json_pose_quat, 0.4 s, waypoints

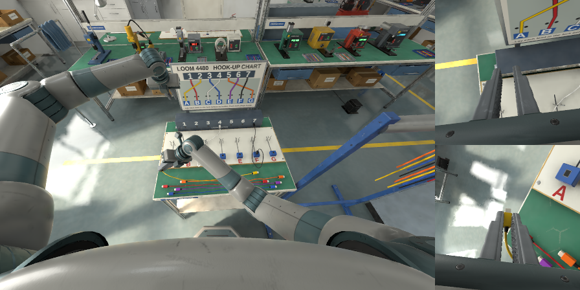R 459 282 927, -5 70 -71, 33 -66 -67, 13. L 780 237 1116, 47 3 -88, 7 -100 0, 19. Base. Head 0 54. Camera 129 2 1594, 58 0 -82, 0 -100 0
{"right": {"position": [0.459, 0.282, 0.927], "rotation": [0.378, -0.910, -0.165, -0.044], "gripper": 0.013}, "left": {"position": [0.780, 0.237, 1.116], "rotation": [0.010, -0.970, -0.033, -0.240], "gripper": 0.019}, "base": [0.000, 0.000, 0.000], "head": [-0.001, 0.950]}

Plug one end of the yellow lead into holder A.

{"right": {"position": [0.481, 0.278, 0.946], "rotation": [0.376, -0.920, 0.089, 0.060], "gripper": 0.000}, "head": [-0.002, 0.950]}
